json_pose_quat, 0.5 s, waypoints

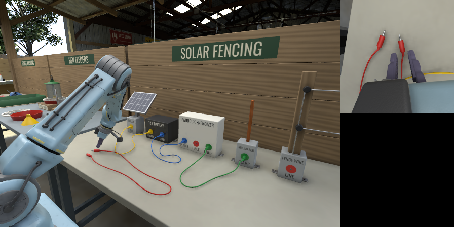R 467 289 44, -27 35 -90, 80 60 -1, 21. Base. Camera 12 -487 427, 79 55 -25, 57 -82 0
{"arm": {"position": [0.467, 0.289, 0.044], "rotation": [0.204, -0.435, -0.872, -0.099], "gripper": 0.021}, "base": [0.000, 0.000, 0.000]}

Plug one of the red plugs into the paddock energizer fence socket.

{"arm": {"position": [0.460, 0.299, 0.014], "rotation": [0.204, -0.432, -0.873, -0.098]}}
